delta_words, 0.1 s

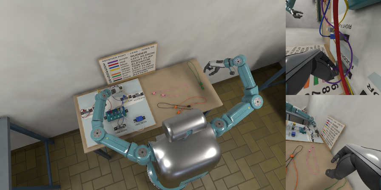R 448 1113 705, -28 95 -13, -85 -18 49, 15, tips 15 25 125, 15 68 126, 7 43 74. L -255 1302 687, -21 71 67, -95 0 -30, 0, tips 15 -40 123, 16 -60 126, 7 -45 63. Base. Camera 1356, -2 90 43, 100 2 0

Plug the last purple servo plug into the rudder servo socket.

R right 0 tipaway 0 close 1t500499500i499500500m500500500 L left 1 down 1 tipnear 2 open 1t500501500i500500500m500500501 B500500500
